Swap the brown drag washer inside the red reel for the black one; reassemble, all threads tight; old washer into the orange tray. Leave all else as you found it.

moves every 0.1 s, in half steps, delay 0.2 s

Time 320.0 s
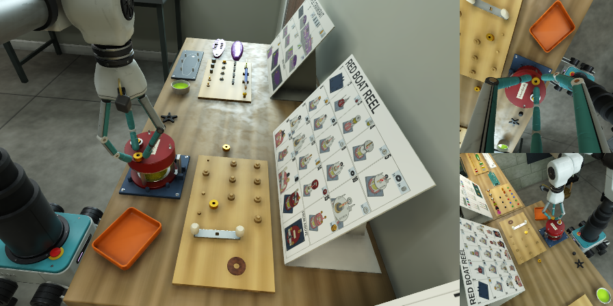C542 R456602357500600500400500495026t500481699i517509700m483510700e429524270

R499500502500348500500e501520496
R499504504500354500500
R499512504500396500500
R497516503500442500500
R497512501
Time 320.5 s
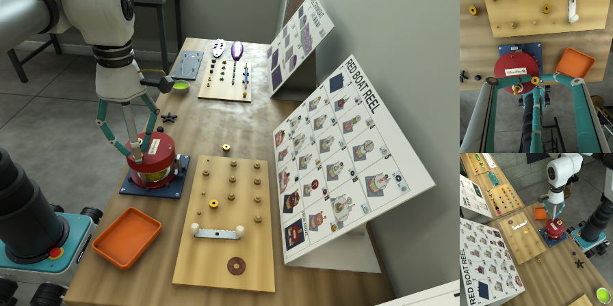C542 R456602357500600500449500414026t500481699i517509700m483510700e430528270

R497506501
hold
hold
hold
Rt500504501i495497500m505497500
hold
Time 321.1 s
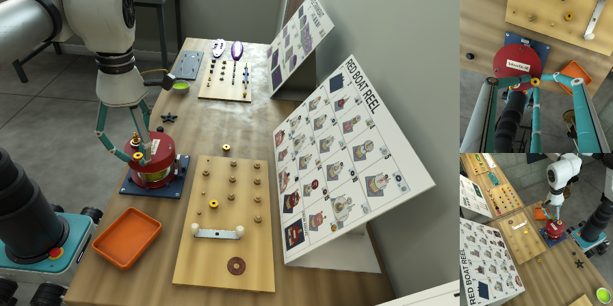C542 R456605357500600500472500404026t500481699i517509700m483510700e430530269

Rt500501500i495497500m505497500
Rt500499500i495497500m505497500
Ri499500500m505497500
Rt500503499i497499499m503498499
Rt500508497i492496496m507496496
Rt500507498i494496497m505497497
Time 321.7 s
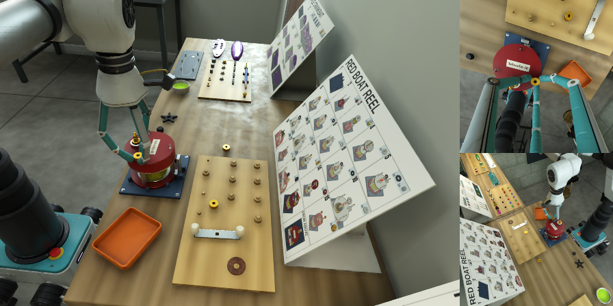C542 R456605357500600500472500404015t500483700i511507700m490506700e430530269

R499498504500526500500t500505499i495496498
R499498504500572500500e495488496
R499498502500614500500
R499496502500636500500m504495498
R497498501498644499500e496486499
R499498502498646499500i494496498m505494498
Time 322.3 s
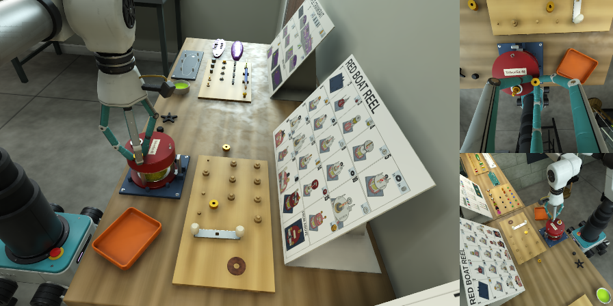C542 R456605357500600500428500431014t500484700i511506700m490507699e430529270

R499498502498648499500t500505498m507494497e494478498
R500498500500648500500t500506498i494496498
R500496500500648500500m507493497
R500498500500648500500e494486498
R500498500500648500500
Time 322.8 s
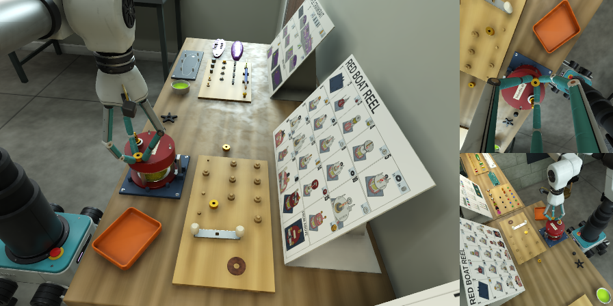C542 R456605357500600500404500529014t500485699i510506700m489508700e429525270

R500498500498648499500e496482500
R499496497498648499500
R499498497498648499500e494478500
R499498497500648500500
R499498497500648500500e493478502
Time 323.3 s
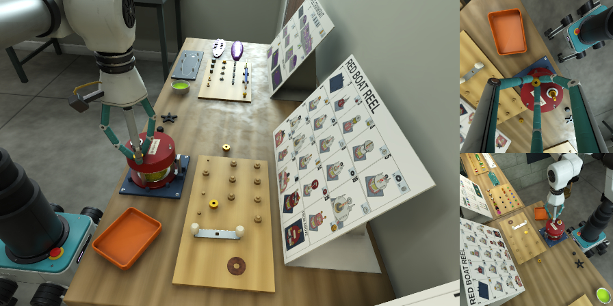C542 R456605358500600500478500598014t500485699i511507700m489509700e429521271

R497498497500648500500i493495497m506490497
R497498497500648500500e492474503
R496498499500648500500
R496496499500646500500
R496498499499646502500i491496497m505489497e494478504
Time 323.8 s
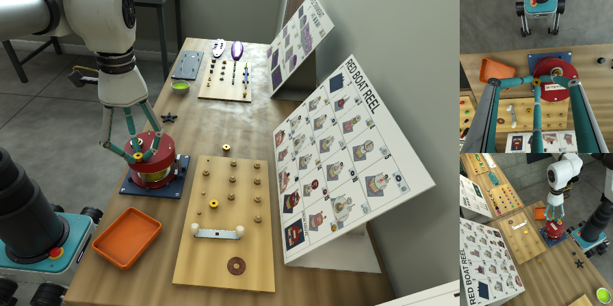C542 R457605358500600500575499566014t500486699i512507700m490509700e427516271

R496498499499648502500
R496498499500622500500
R494498500498578499500
hold
Rt500504499i490498497
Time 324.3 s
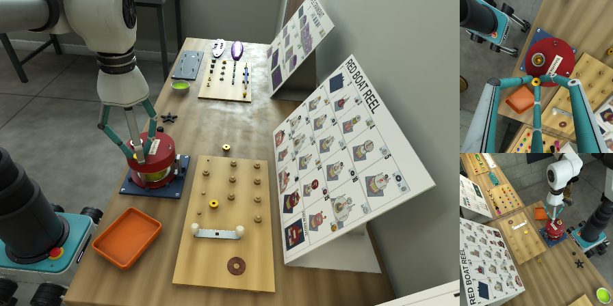C542 R457605357500600500599500484014t500485699i512506700m491508700e427512273

hold
hold
Rt500506499i488496496m506488496
R496498500499506502500t500510497i482493493m511485494
R496498500500538500500t500511496i480492492m512484493
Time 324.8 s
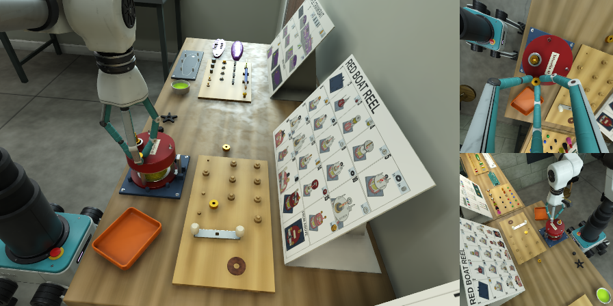C542 R457605357501600500597499475014t500485699i512507700m491508700e427512273

R496498500500576500500m512484493e494486500
R494496500500604500500
R494496500500610500500i482493493
R496496500500580500500i482494493
R497498501500544500500
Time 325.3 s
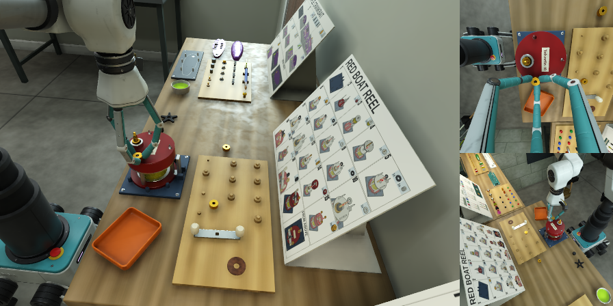C542 R456605357500600500573500431013t500484699i511505699m492507699e426509274

Ri481495493m510484493
hold
hold
hold
R497496501t500506498i490498497m505491497
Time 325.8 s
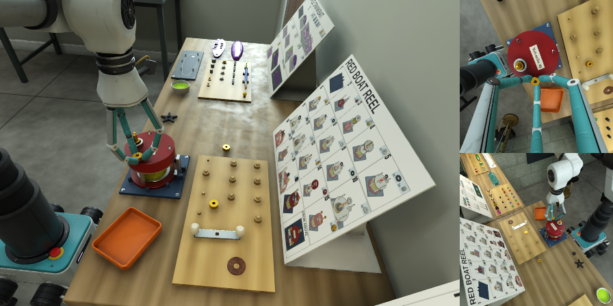C542 R456605357500600500559500419013t500484699i511505699m492507699e426508274

Rt500501500i500500501m501500500
Rt500499500i501500500m499500500
Rt500499500i501501500m498501500
Rt500498500i501501499m498500500
Rt500497500i502502500m497501500
Rt500495500i505504500m493503500
Rt500498500
Rt500501500m495501500
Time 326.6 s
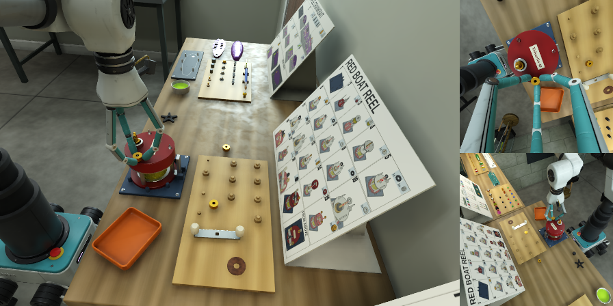C542 R456605357500600500558500419021t500479700i515507700m488509699e426508274

hold
R497496503
R497490503
R497478503
R499462504e488480498
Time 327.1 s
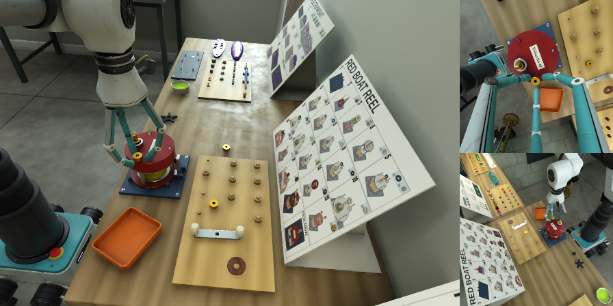C542 R456604357500600500558500419029t500479699i518510700m482510700e426508274

R504444506500486500500
R512428513500458500500
R535432533500426500500
R570454559500400500500
R597478582497386501500e566526585
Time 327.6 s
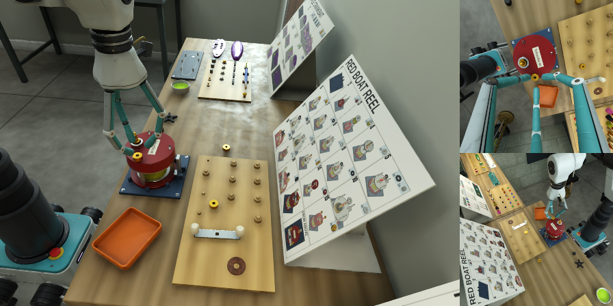C542 R458593359501600500573500431029t500479699i518510700m482510700e424504275

R612494594497378501500e573536601
R615498597498376499500e569542606
R615498597501374498500e566552609
R615506596501374498500e558556612
R614520595501374498500e551560618
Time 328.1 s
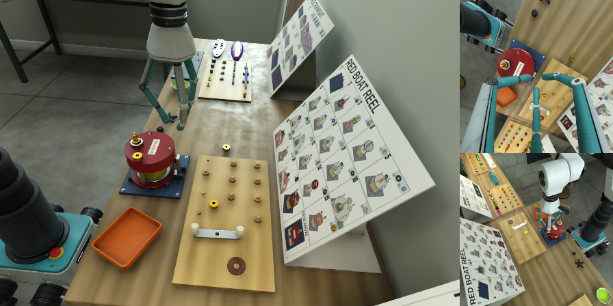C542 R481591377499600500599501510029t500479699i518510700m482510700e439511296

R602546586501376498500e546570616
R587578574501376498500e536578602
R563606554501376498500
R537626533501378496500
R518620515501394496500
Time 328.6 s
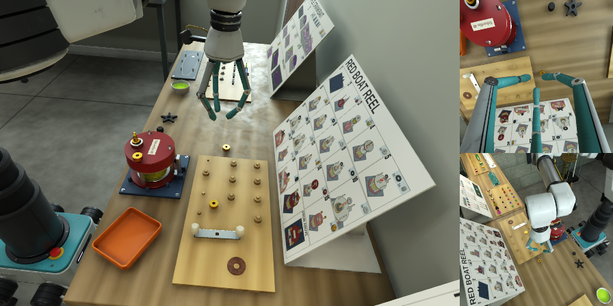C542 R500599392499600500561501579029t500479699i518510700m482510700e447522316

R506596507501418496500
R501560503501446498500
R497530501
hold
hold
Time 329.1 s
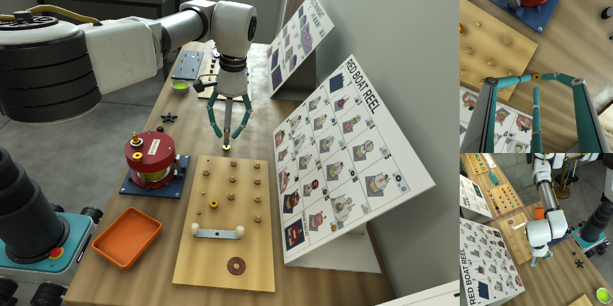C542 R504621395500600500501500600029t500479699i518510700m482510700e450539321

hold
hold
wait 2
R499520504e502508507
R499538504e503518510
R499544504
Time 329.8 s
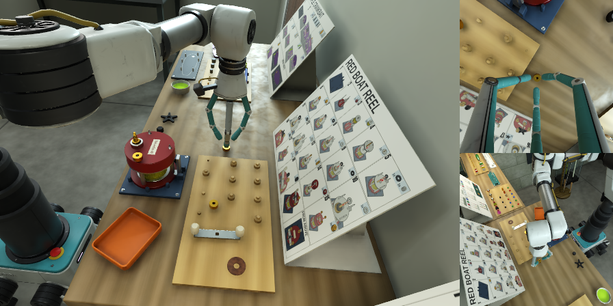C542 R504621395500600500500500600029t500479699i518510700m482510700e450539321

R499532504
R497518503
R497508503
hold
hold
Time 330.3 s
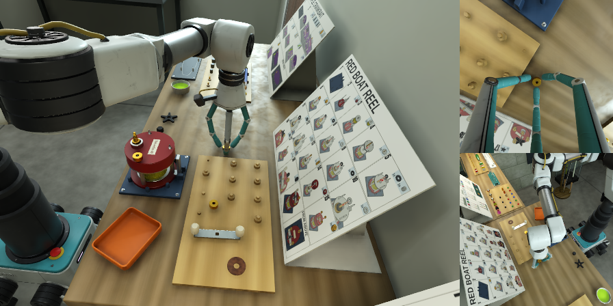C542 R504628396500600500500500600029t500479699i518510700m482510700e450542322

hold
Rt500503500i496498499m502499500
Rt500505500i494497499m504497500
Rt500505500m504497500
Rt500505500i496498500m504497500
Rt500505500i496498500m505498500
Rt500501500i500501500m501500500
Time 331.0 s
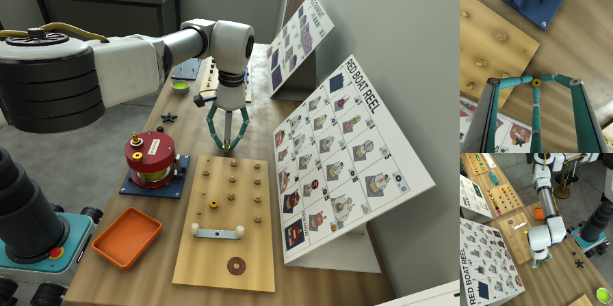C542 R504629396500600500500500600019t500484699i513507699m485508700e450542322

Rt500504498i495498498m506497498
Rt500508497i489494496m511494496
Rm511493495
hold
R497494501
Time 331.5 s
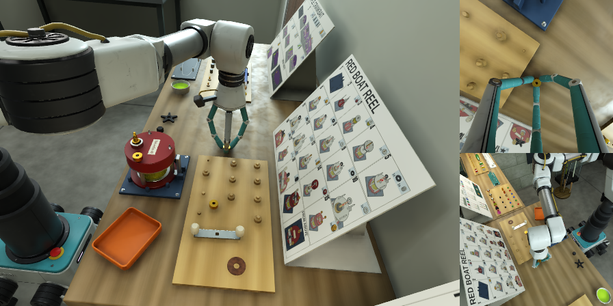C542 R504629396500600500500500600014t500487699i511506699m487507700e450542322

R499490502m511494496
R499486502
R499484502
R497478501498494499500
R497450501498468499500
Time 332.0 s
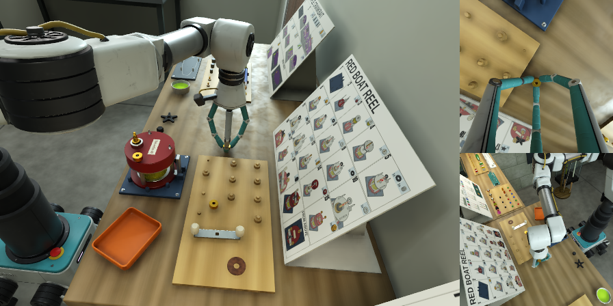C542 R504627396500600500500500600014t500487699i512506699m487507699e450542322

R497418501500434500500e496462499
R494382500500400500500e495446496
R485362499500378500500e491436490
R461360489500366500500e489438472
R434370481500362500500e486444452
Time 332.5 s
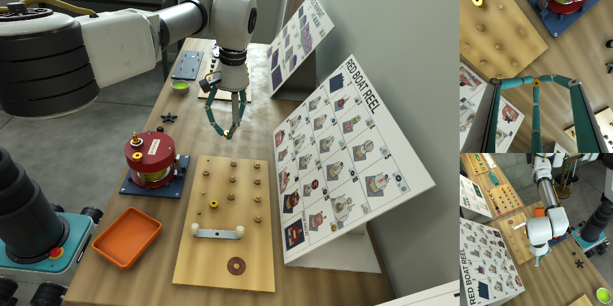C542 R504613395500600500462500592014t500487699i512506699m487507699e450536321

R403400469499360502500e484460430
R380430461497360501500e482480414
R363462456497360501500e480496407
R354482455499360502500e479508409
R353496454499362502500e478514412
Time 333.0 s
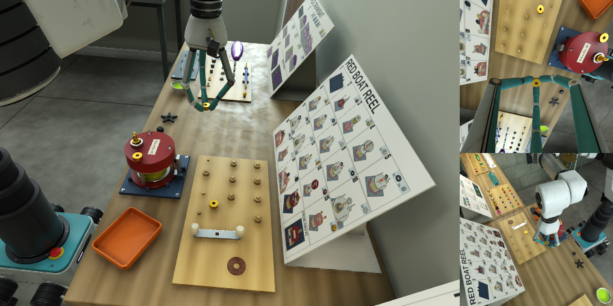C542 R485590389501600500400501508014t500487699i512506699m487507699e446525305

R363504456499370502500e479518426
R391512467499394502500
R425520478499422502500
R459518491499454504500
hold
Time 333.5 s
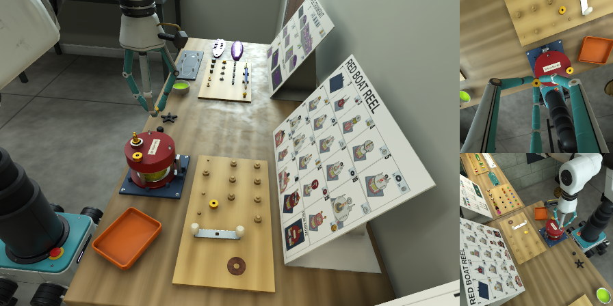C542 R460591381501600500426501433014t500487699i512506699m487507699e442526292

hold
hold
hold
Rt500506498i490496496
hold
hold
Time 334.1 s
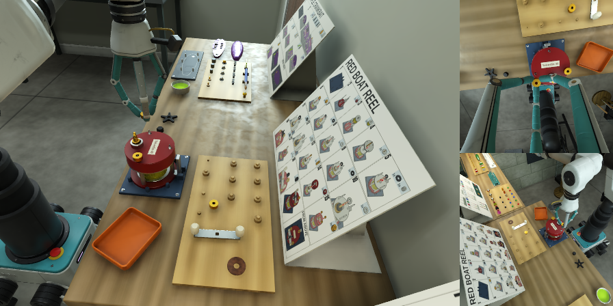C542 R457593380500600500436500423014t500487699i512506699m487507699e442529290

hold
R499510502
R501524503
R503540503501498498500
R502548505501496498500
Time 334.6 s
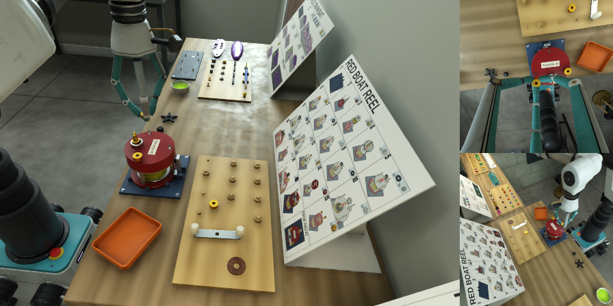C542 R457594380500600500436500423014t500487699i511507699m487507699e442530290

R500542504
R499532504
R499520502
R499514502
R499508502
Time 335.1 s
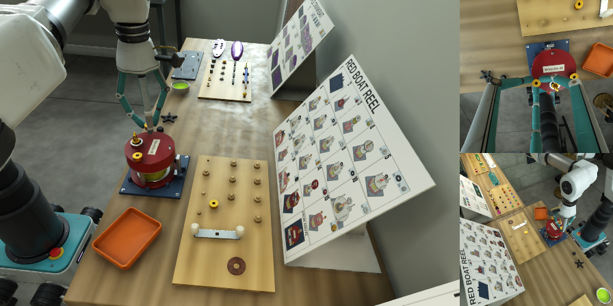C542 R458602380500600500437500422014t500487699i511507699m487507699e443535290

R499506502500508500500
R499502502500550500500e498492499
R497500501500598500500
R497498501500634500500
R497500501500648500500e496482499
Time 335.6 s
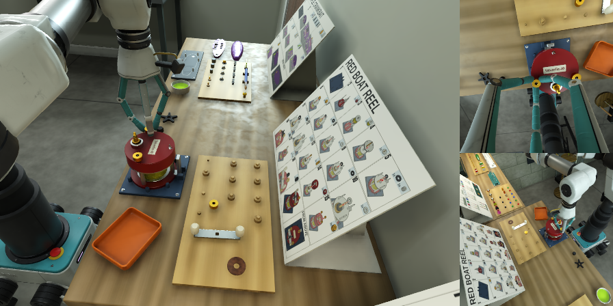C542 R458604380500600500432500427014t500488699i511506698m486507699e443536290

R497500501500652500500
R497498501498654499500
R496500500500654500500i489500497m510491496e496484499
R497498501500654500500
R497498501500654500500
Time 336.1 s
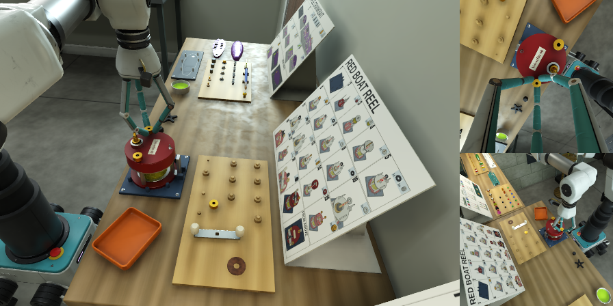C542 R457604380500600500405500531014t500488699i512505698m488509699e442531290

R499500504500654500500e496480499
R499500504500654500500
R499498502500654500500
R499498502500654500500e494478498
R499498502500654500500t500505499i488499497m510491496
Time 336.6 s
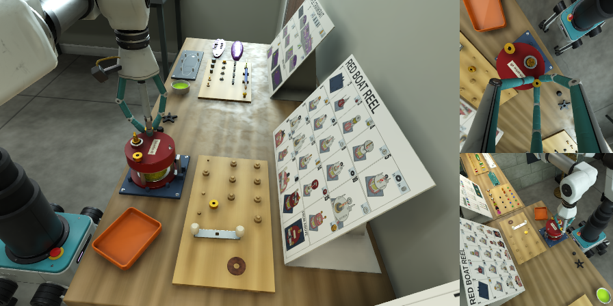C542 R457604380500600500485500599014t500488699i512506699m487508699e441527290

R501498503500654500500
R502500501501654498500e493474502
R502500501501654498500
R500498500500654500500i488500496m511491495
R501500498500654500500e493476502
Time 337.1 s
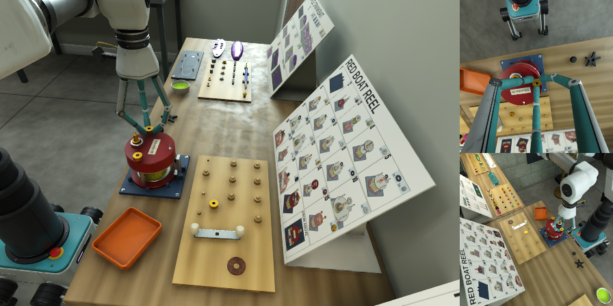C542 R457604380500600500575500566014t500488699i512506699m488507699e441523291

R501500498500654500500m510492496
R501498498500654500500
R499498497500654500500e492470505
R499498497500654500500
R499498497500646500500
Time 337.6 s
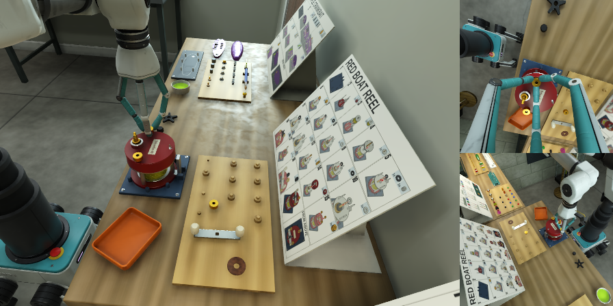C542 R457604381500600500588500453014t500487699i512506699m487507699e439516292

R498500499500606500500
hold
hold
hold
R498498499498500499500
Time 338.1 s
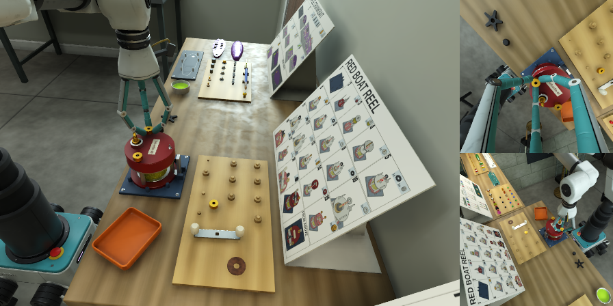C542 R457604380500600500528500404014t500486700i511506698m487506699e438512293

hold
Ri490500498m511494496
R498500499500496500500t500504499i495500499m506497498
R498500499500490500500t500501500i500500499m501500500
R498494499500462500500t500499500i501501500m499500500
